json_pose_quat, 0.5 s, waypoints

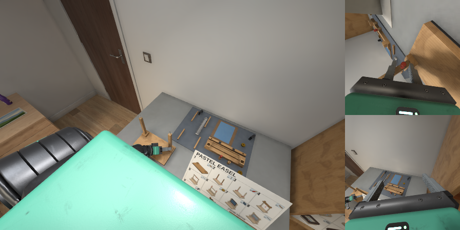R 439 -359 608, 82 38 -43, 43 -90 2, 110. L 410 264 69, 70 -54 -46, 1 66 -75, 35. Base. Head 32 50. Camera 117 41 864, 54 34 -77, 53 -85 0
{"right": {"position": [0.439, -0.359, 0.608], "rotation": [0.109, -0.824, -0.191, -0.522], "gripper": 0.110}, "left": {"position": [0.410, 0.264, 0.069], "rotation": [0.349, -0.152, 0.840, -0.385], "gripper": 0.035}, "base": [0.000, 0.000, 0.000], "head": [0.562, 0.872]}

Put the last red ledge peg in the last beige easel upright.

{"left": {"position": [0.381, 0.285, 0.107], "rotation": [0.325, -0.162, 0.845, -0.393], "gripper": 0.036}, "base": [0.000, 0.000, 0.001]}
